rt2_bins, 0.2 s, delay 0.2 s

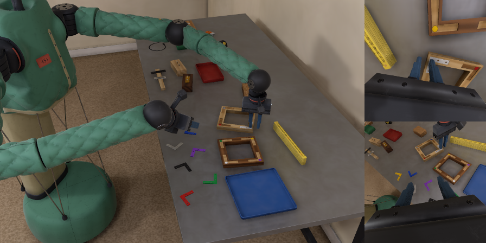R 858 -174 193, 14 76 -63, 98 -18 0, 61. L 1043 101 30, 0 0 -100, -99 -15 0, 20. Camera 1248 -1109 953, -32 73 -60, 93 37 -4

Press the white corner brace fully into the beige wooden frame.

0 128 128 128 128 128 128 114 128 128 131 128 128 128 209
